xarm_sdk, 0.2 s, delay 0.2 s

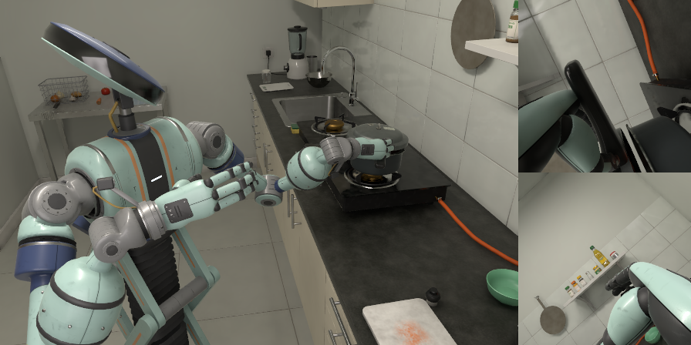R 406 -62 474, -19 98 -4, 93 20 32, 96, tips 15 -12 123, 21 106 124, 4 106 125, -13 107 122. L 401 658 259, -25 94 -23, -96 -27 -2, 28, tips 17 -26 124, 24 -69 125, 5 -69 125, -12 -64 122. Camera 894 -551 815, -57 69 -45, 79 61 -5
right.set_servo_cartesian([405.6, -62.1, 474.3, 97.6, -71.1, -176.2])
right.set_gripper_position(850)
right.move_thumb(14.9, -12.0, 123.1)
right.move_index(21.1, 105.6, 124.2)
right.move_middle(3.9, 106.3, 125.3)
right.move_ring(-12.6, 106.7, 121.6)
left.set_servo_cartesian([401.3, 657.8, 258.6, -175.9, 77.0, -70.6])
left.set_gripper_position(248)
left.move_thumb(16.6, -26.2, 123.9)
left.move_index(23.9, -69.0, 125.2)
left.move_middle(4.6, -69.5, 125.4)
left.move_ring(-12.1, -63.9, 121.7)

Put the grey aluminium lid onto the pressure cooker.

right.set_servo_cartesian([405.3, -62.8, 474.4, 97.5, -71.1, -176.1])
left.set_servo_cartesian([398.7, 651.2, 249.2, -158.7, 75.3, -54.4])
left.set_gripper_position(120)
left.move_thumb(20.1, -66.4, 104.9)
left.move_index(20.2, -41.9, 114.8)
left.move_middle(4.9, -55.9, 120.0)
